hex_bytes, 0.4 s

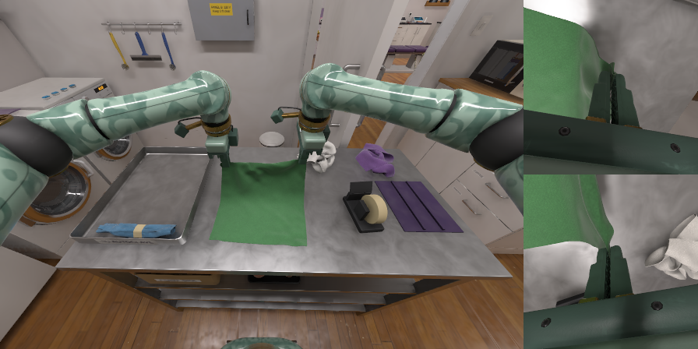R 120 331 395, 0 99 13, 0 -13 99, 2. L -107 344 396, 0 99 13, 0 -13 99, 4. Base. Head 0 45. Camera 477, 0 71 71, 100 0 0

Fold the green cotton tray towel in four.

80A7C07FA800800800F9F8067D27FB7EF7FC7FFF24800800800800800
